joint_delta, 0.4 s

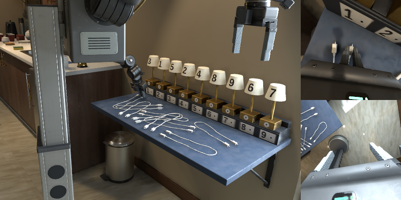R joints -22 133 22 119 -62 30 143, 418 -434 491, 0 0 -100, 0 -100 0, 110. L joints 19 56 -46 65 -28 -26 98, 480 625 17, 38 24 -89, 52 -85 0, 12. Torso joints 923. Base. Camera -111 -1039 604, 34 88 -33, 94 -35 3

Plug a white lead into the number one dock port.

R501499500501500500500500 L505523507531476504497488 B500500500
